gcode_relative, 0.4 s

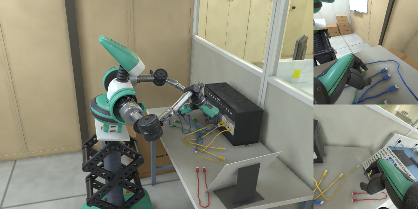R 485 -346 1048, 13 16 -98, 77 -64 0, 14, tips 15 26 124, 15 67 125, 7 44 74, -10 40 66, -21 39 59. L 524 220 846, 14 62 -77, 97 -25 -3, 14, tips 15 -27 124, 15 -67 125, 7 -44 74, -10 -40 66, -21 -39 59. Base. Camera -137 -1617 1776, 22 88 -41, 97 -24 0

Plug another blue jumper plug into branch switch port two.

T1 G91 G1 X0.0 Y0.0 Z0.0 A0.0 B0.0 C0.0 S14.7
T2 G91 G1 X0.0 Y0.0 Z0.0 A0.0 B0.0 C0.0 S13.3
M100 (base) 20.5 -16.5 3.0
